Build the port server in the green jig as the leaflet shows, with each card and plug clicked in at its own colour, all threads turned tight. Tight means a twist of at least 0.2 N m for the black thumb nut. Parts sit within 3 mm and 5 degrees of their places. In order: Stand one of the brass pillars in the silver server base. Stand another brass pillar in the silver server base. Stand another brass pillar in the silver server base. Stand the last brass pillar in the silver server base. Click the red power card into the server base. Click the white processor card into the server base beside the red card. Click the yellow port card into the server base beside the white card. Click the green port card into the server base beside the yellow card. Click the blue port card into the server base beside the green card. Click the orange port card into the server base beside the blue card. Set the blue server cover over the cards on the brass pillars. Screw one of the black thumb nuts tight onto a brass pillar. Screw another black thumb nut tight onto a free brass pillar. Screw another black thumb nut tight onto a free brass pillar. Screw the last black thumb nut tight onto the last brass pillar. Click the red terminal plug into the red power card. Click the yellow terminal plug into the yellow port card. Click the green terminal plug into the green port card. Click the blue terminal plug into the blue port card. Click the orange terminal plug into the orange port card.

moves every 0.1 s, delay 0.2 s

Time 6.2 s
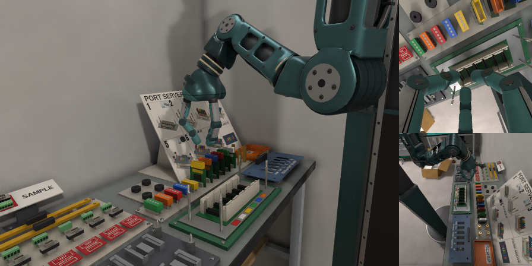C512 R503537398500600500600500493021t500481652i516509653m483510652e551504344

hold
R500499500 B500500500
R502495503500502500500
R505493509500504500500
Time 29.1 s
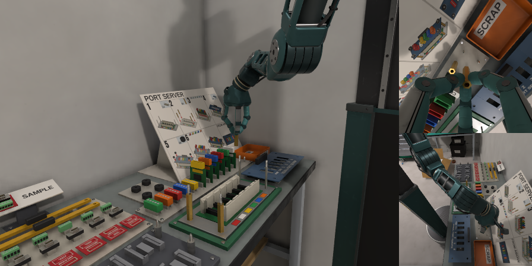C512 R533547465499599511585507447006t500490651i511507651m490506651e551493384

R511493445
R511493445
R512493445
R512494446
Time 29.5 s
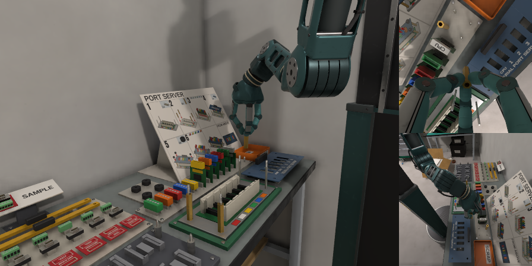C512 R538543442499599511585507447006t500490651i511507651m490506651e552501361

R511494447
R510494450
R508495461t500513493i481489488m516492490
R506497474m516492490
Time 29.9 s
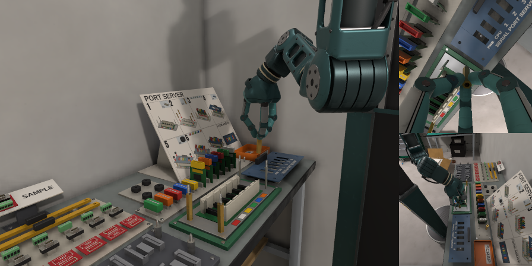C512 R542540418499599511585507447006t500490651i511507651m490506651e552504340

R503499487m516492490
Rm516492490
R500500501499500500500m516493490
Rm516493490
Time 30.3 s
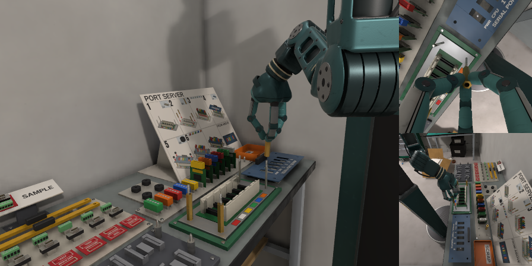C512 R543540411499599511585507447006t500490651i511507651m490506651e551503333

R500500500m516493490
R500502499m516493490
R500505500m516493490
R500509500m516493490
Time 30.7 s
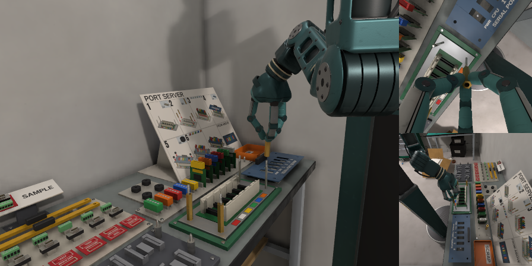C512 R543540411499599510585506447006t500490651i511507651m490506651e551503334

R500511500m516493490
R500507500m516493490
Rm516493490
Rm516494490
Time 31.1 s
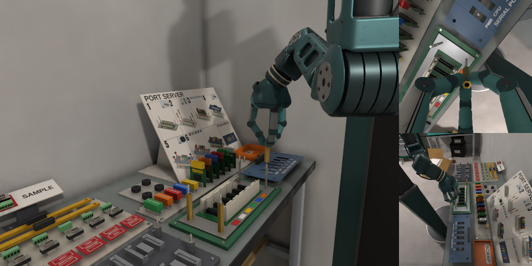C512 R543544411499600510585506447006t500490651i511507651m490506651e551503333

Ri481489487m516494490
R499502500m517494490
R499511501499500499500m517494490
R499522502498500498500m517494490
R499532501498500498500t501513493m517494490
R499537500t501513493m517494490
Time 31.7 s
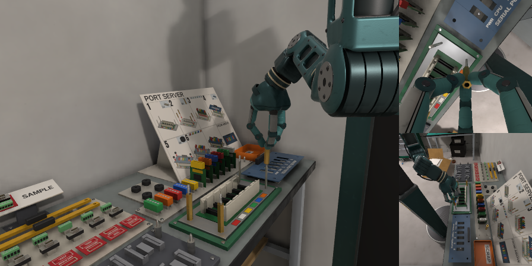C512 R543547411500600509585505447006t500490651i511507651m490506651e551503333

R500531500t501513493m517494491
R500520500t501513493m517494491
R500510500t501513493m517494490
Rt501513493m517494490
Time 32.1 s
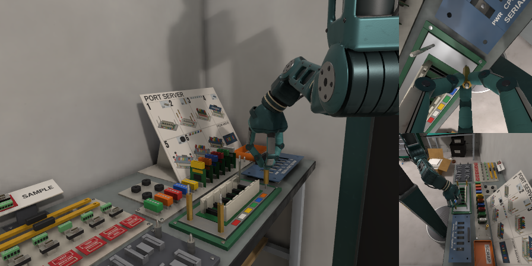C512 R543561412501600507585503447006t500490651i511507651m490506651e551503332

Rt501512493m517494491
Rt501512493i481490488m517495491
Rt501509495i485492491m513496493
R500499500t500503499i495497498m505499498
R500498500t500499500i501500500m499500500
R500496500t500499500
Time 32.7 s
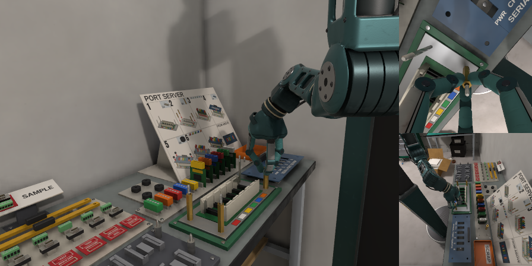C512 R543562412501600507585503447007t500490651i511507651m490506651e551503332

R500493500t500499499i501501499m499501499
R500484500t500498499i502501499m498501499
R500475501500499500500t500497500i502501500m498501500
R499470505500495500500t500496500i502501500
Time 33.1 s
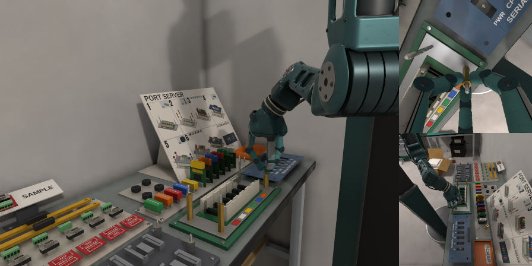C512 R543560412501600507585503447011t500487651i514508651m488507651e551503332

R496472512500491500500t500496501i501500501m498501501
R491484527501488499500m498501501
R486497542502486499500t500498501i501500501m498501501
R483504550501484499500m498501501
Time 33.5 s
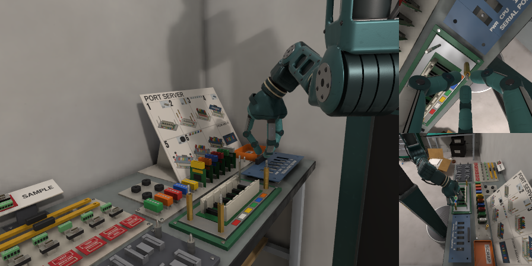C512 R542548415500600508589503455017t500483652i515509652m486508651e552504341

R482505553502484499500
R482505553502484500500
R483506553502484500500
R483506553502484499500
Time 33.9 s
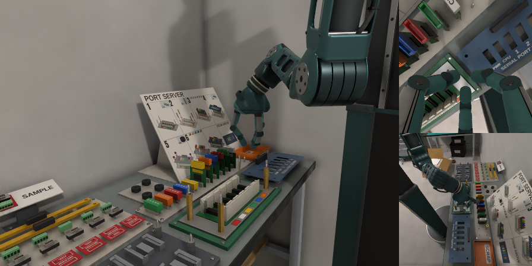C512 R535550438500599511597502477020t500482652i516509652m484509652e552501365

R483506552503484499500
R485506546502486500500
R487507538502488500500
R492510523501491500500
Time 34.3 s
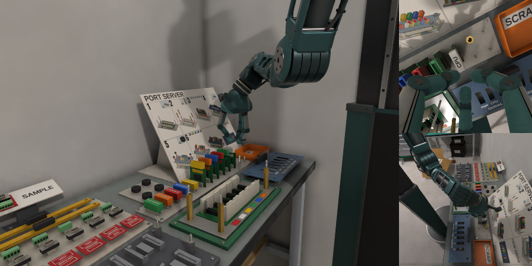C512 R528552461499599514600501502020t500482652i516509652m484509652e549488391

R497513508501494500500
R499510501501497500500
R500504499
hold
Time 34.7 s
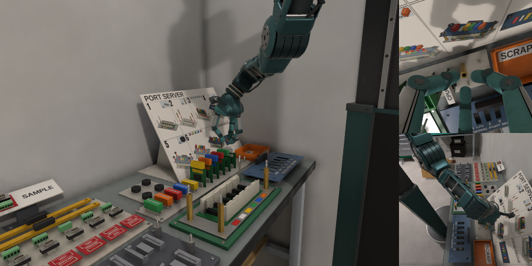C512 R525557470497599515599501514020t500482652i516509652m484509652e548480401

hold
R501507499
R501513499
R501514500
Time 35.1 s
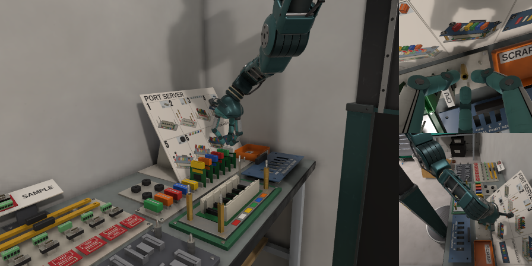C512 R525557470497599515599501514020t500482652i516509652m484509652e548479401

R500512500t500503500i498499500m502499500
R500508500t500505500i496498500m504498500
R500503500t500505500m504497500
Rt500501499i498499499m502499499
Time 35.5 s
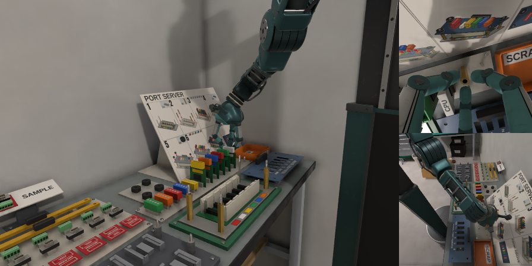C512 R525563470497599515599501514018t500483652i515509652m485509653e548475405

Rt500507497i491495496m509495496
Rt500513494i484491491m516491491
Rt500516492i481489487m519489487
R500499500i481489488
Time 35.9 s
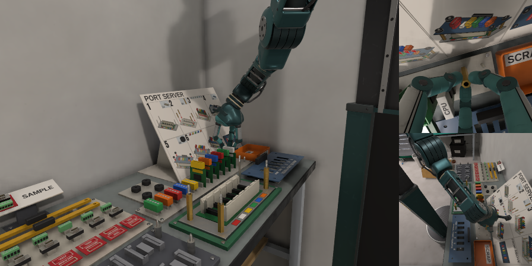C512 R525564470497599515599501514008t500488651i511506652m489506652e548475406

R500491500t500513493m518490488
R500480500
R500469499
R500462497
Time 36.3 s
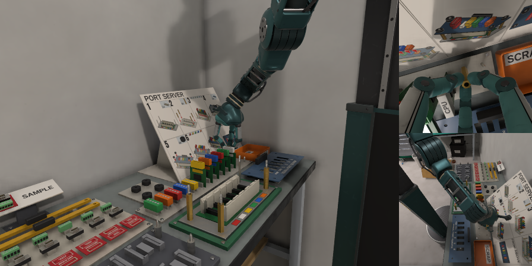C512 R525561470497599515599501514007t500489651i511506651m490506651e548479402

R501462491
R501466485
R502474477
R502482470
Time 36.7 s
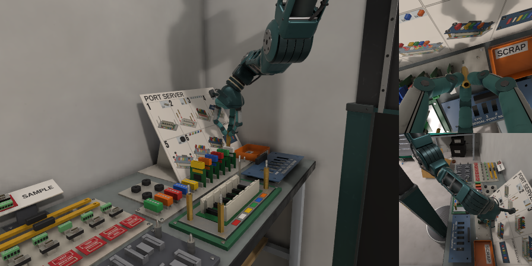C512 R525545467497599515599501514007t500489651i511506651m490506651e549486394

R502490462
R503496455
R504500452
R504502451m517491489
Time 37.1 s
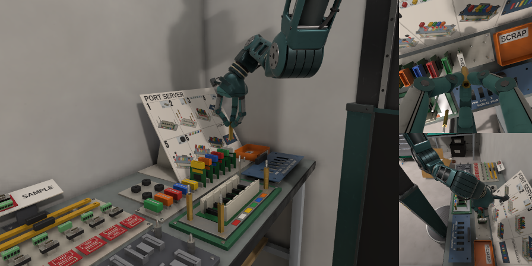C512 R526538453497599515599501514007t500489651i511506651m490506651e550495379

R503502453
R503502457
R502502466
R502501477
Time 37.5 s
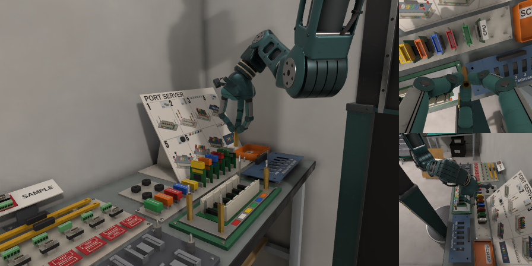C512 R527539431497599515599501514007t500489651i511506651m490506651e551502360

R501501489
hold
hold
hold
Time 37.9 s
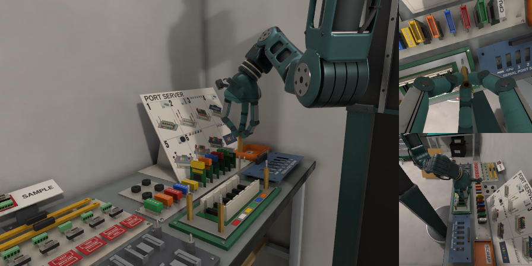C512 R528540423497599515599501514007t500489651i511506651m490506651e551503354

R499502499
R499505498
R500508499
R500510500
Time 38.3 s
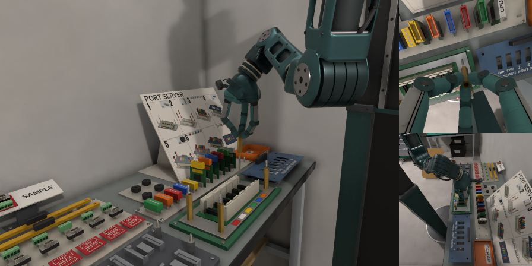C512 R527540423497599515599501514007t500489651i511506651m490506651e551503353

R500507500
hold
hold
Ri481490488m517491490
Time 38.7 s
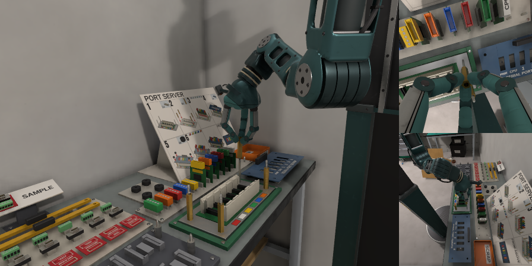C512 R527544423497599515599501514007t500489651i511506651m490506651e551503353

R500502500
R500511501498500499500
R499522502496500498500
R498532502496500498500i482490488m517492489
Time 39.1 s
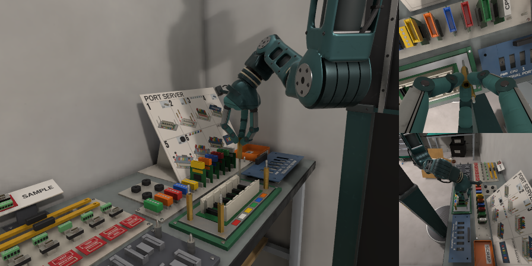C512 R528546423498599514599500514007t500489651i510506651m490506651e551503353

R499536501i482491488m517492489
R500530501i482491489m517492490
R501521500m517492490
R500510500i482490488m517492490
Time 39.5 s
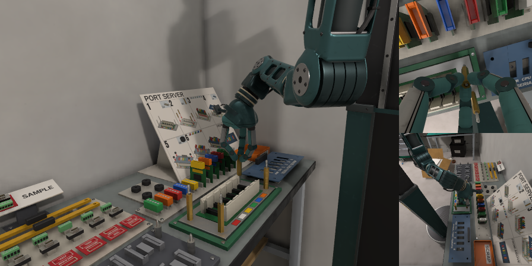C512 R527560423500600510599499514007t500489651i510506651m490506651e551503354

Ri482490488m517492490
R500500500i482491489m517492490
Rm517492490
Rt500510495i486493492m513494493
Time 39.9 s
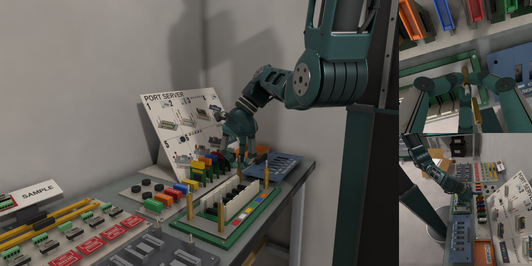C512 R527562423499599510599499514007t500489651i510506651m490506651e551503354

Rt500503499i495497498m505498498
R500499499t500499500i501500500m499500500
R500496499t500499500
R500493500t500498499i501501499m499501499
R500486501t500498499i502501499m498501499
R500478500t500497500i502501500m497501500
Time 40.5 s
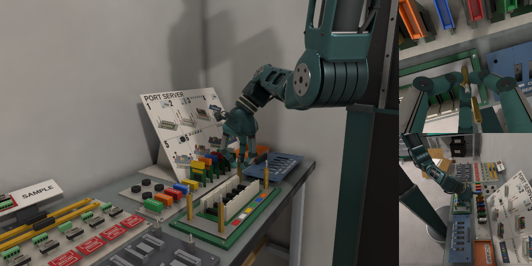C512 R527561423499599510599499514011t500487652i512507652m488507652e551503354

R499473501503502498500i502501500
R498474503506504496500t500496501i504502501m497502501
R493482509508506494500t500490501i508505501m492505501
R488492518510508493500t500486501i512507501m488507501
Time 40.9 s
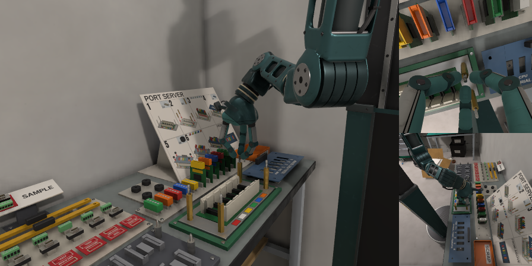C512 R527551424502599513599497512016t500484652i514508651m486508652e551503353

R483500527512509492500t500484500i514508500m486508500
R481505532512509492500
R480507533512509492500
R481507531512508493500
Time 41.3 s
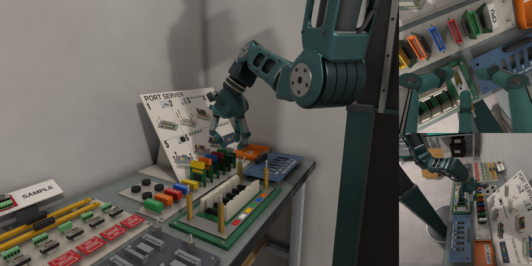C512 R522549433515595527599484498047t500467652i527516652m473516652e548503356

R485505524510506494500
R491503516507504496500
R496502508
R499501502
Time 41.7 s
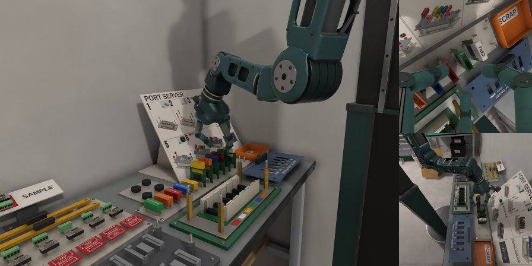C512 R515551446529588538596475484055t500464652i531518652m469518652e543501361

hold
hold
R500507499
R500514498500501500500
